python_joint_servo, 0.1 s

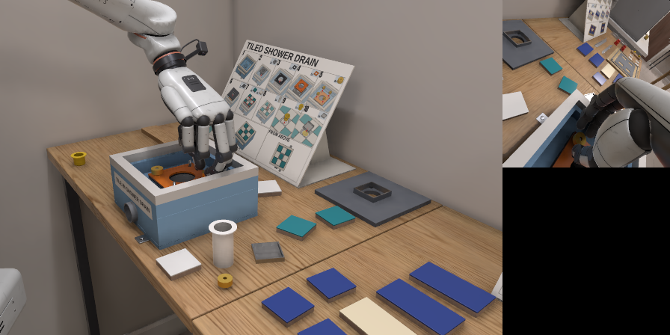R joints 37 16 103 -63 88 89, 389 -411 106, -1 1 -100, -72 -69 -1, 23, tips 21 43 177, 34 90 178, 9 85 176, -14 57 94, -30 56 84. Torso joints 458. Base. Camera -486 -464 492, 91 -4 -41, -3 -100 1
arm.servo_j([0.641, 0.272, 1.791, -1.105, 1.528, 1.546])
arm.gripper.move(0.023)
arm.move_thumb(0.021, 0.043, 0.177)
arm.move_index(0.034, 0.090, 0.178)
arm.move_middle(0.009, 0.085, 0.176)
arm.move_ring(-0.014, 0.057, 0.094)
arm.move_little(-0.030, 0.056, 0.084)
torso.move(0.458)
base.move(0.000, 0.000, 0.000)

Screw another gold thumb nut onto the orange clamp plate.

arm.servo_j([0.670, 0.112, 1.993, -1.067, 1.139, 1.377])
arm.gripper.move(0.026)
arm.move_index(0.034, 0.089, 0.178)
arm.move_middle(0.009, 0.092, 0.179)
arm.move_ring(-0.014, 0.057, 0.093)
